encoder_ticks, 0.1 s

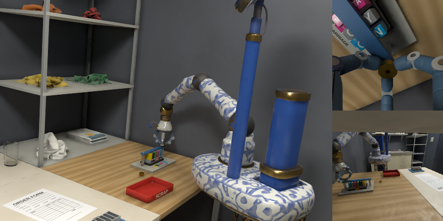R joints 5 59 1 68 -1 53 39, 646 -44 91, 0 1 -100, 74 -67 0, 21, tips 0 -19 132, 15 9 132, -16 9 132. Torso joints 525. Base. Camera -920 1199 687, 77 -61 -19, -60 -79 10
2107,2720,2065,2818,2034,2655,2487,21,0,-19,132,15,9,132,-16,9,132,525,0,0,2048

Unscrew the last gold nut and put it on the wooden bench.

2146,2724,2137,2814,1956,2663,2186,6,0,-14,129,9,5,127,-8,5,127,525,0,0,2048
